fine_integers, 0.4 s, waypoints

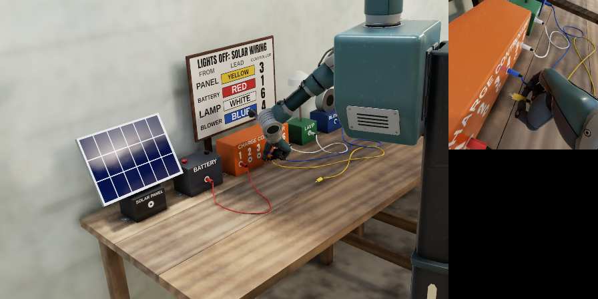R 579 -445 37, 37 7 -93, -25 -95 -17, 1, tips 19 34 107, 19 56 108, 7 45 62, -10 43 56, -22 42 51. Base. Camera -242 1016 770, 53 -76 -37, -83 -54 -8
57922,-44543,3678,-29371,4287,-5543,124,1864,3408,10653,1871,5558,10777,677,4507,6240,-1004,4309,5586,-2202,4155,5101,0,0,0

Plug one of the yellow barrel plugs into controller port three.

58438,-44789,3673,-29383,4269,-5554,0,1880,3879,10491,1948,5157,10573,677,4507,6449,-1006,4281,5706,-2155,4155,5148,10,-3,3
